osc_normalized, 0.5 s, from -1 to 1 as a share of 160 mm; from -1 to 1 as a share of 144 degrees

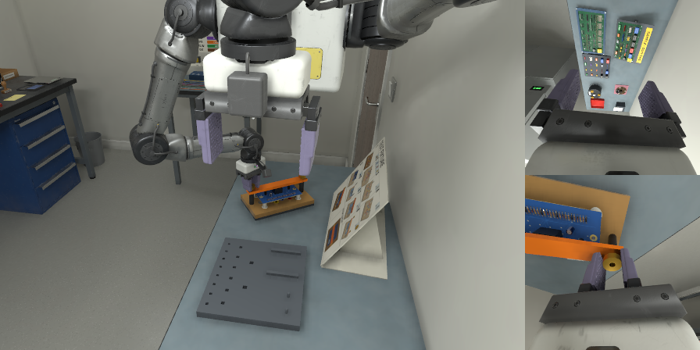R -109 -127 108, 0 0 -100, 85 -53 0, 27. L 609 90 606, 0 0 -100, 0 100 0, 94. Base. Camera 948 179 779, -84 -21 -50, -24 97 0

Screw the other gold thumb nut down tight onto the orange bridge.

[-0.002, 0.000, 0.000, 0.001, 0.001, -0.261, 0.65, 0.000, 0.000, 0.000, 0.000, 0.000, 0.000, -1.00, 0.000, 0.000, 0.000]
